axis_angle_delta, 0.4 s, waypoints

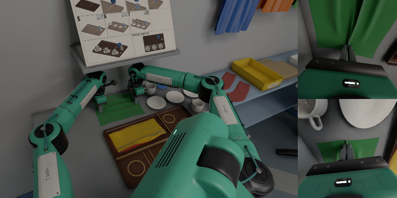R 740 -214 13, 0 0 -100, -100 0 0, 2. L 753 -12 13, 0 0 -100, -100 0 0, 5. Base. Camera -21 170 774, 64 -40 -65, -47 -88 8

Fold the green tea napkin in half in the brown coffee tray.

right position: 0.0 -0.1 -0.3; rotation: -0.73 0.31 -0.61 0.1; gripper: 0.0
left position: -0.1 0.0 -0.3; rotation: 0.09 1.00 0.04 0.2; gripper: 0.0
base: 0.0 0.0 0.0
